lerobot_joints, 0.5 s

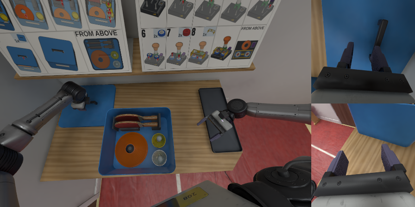R joints 16 90 -62 128 144 -49 65, 220 -280 959, -22 89 -41, 97 24 0, 78. L joints 74 36 -97 76 65 -80 -62, 613 294 886, 9 29 -95, 95 -30 0, 42. Torso joints 393. Base. Head -21 67. Camera 215 -21 1518, 37 -14 -92, -35 -94 0
{"right_j1.pos": 16.4, "right_j2.pos": 89.7, "right_j3.pos": -61.6, "right_j4.pos": 127.5, "right_j5.pos": 144.0, "right_j6.pos": -49.2, "right_j7.pos": 65.2, "right_grip.pos": 83, "left_j1.pos": 74.1, "left_j2.pos": 35.7, "left_j3.pos": -96.7, "left_j4.pos": 75.6, "left_j5.pos": 65.0, "left_j6.pos": -79.5, "left_j7.pos": -61.6, "left_grip.pos": 45, "t1.pos": 392.7, "forward.pos": 0.0, "left.pos": 0.0, "turn_left.pos": 0.0, "pan.pos": -20.5, "tilt.pos": 66.6}

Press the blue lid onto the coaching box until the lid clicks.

{"right_j1.pos": 16.3, "right_j2.pos": 89.7, "right_j3.pos": -61.7, "right_j4.pos": 127.5, "right_j5.pos": 144.1, "right_j6.pos": -49.2, "right_j7.pos": 65.1, "right_grip.pos": 83, "left_j1.pos": 74.0, "left_j2.pos": 29.0, "left_j3.pos": -98.1, "left_j4.pos": 61.4, "left_j5.pos": 65.1, "left_j6.pos": -75.9, "left_j7.pos": -68.3, "left_grip.pos": 45, "t1.pos": 392.9, "forward.pos": 0.0, "left.pos": -0.1, "turn_left.pos": 0.0, "pan.pos": -20.6, "tilt.pos": 66.6}
